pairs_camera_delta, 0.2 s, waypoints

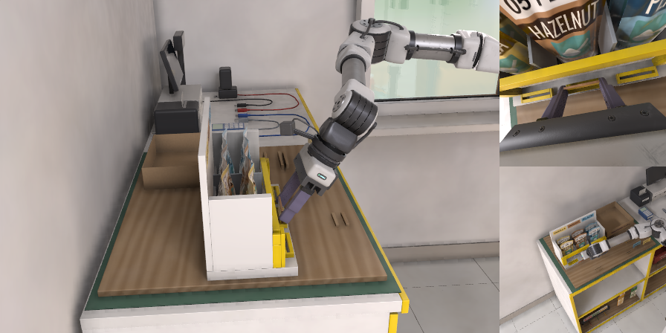R 67 78 1000, -54 78 32, -4 -40 91, 59. Base. Camera 527, -3 -92 -40

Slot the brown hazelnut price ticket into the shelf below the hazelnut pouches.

position x=+0 y=+1 z=+0 rotation rx=+0.1 ry=+0.0 rz=-0.1 grip=+10
